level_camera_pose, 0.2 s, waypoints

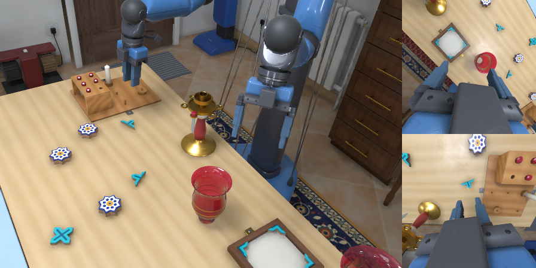R -178 663 1040, -7 99 -8, -72 0 69, 30. L 167 528 630, -10 94 -33, -96 0 28, 94. Base. Camera 843, 5 64 76, 100 -7 0
R455666510493599492428500569030 L542632408490594467404500528094 B500500500

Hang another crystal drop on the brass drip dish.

R445668518492599493433500574030
